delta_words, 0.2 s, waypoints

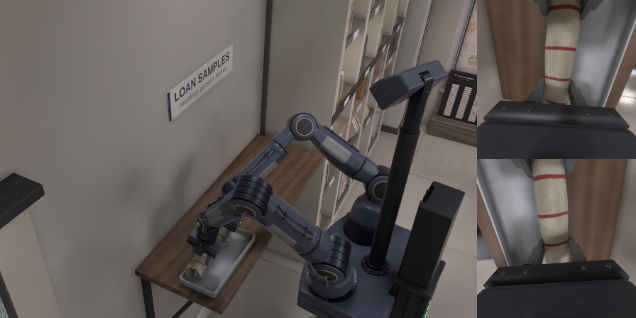R -48 1316 1307, -25 97 4, -86 -24 45, 45. L -105 1315 1198, -17 97 18, 86 24 -45, 45. Base. Camera 1373, 1 60 80, 100 -2 0

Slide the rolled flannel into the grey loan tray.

R right 18 down 15 near 9 tipnear 3 tipright 4 close 10 L right 18 down 16 near 9 tipnear 2 tipright 4 close 10 B500500500
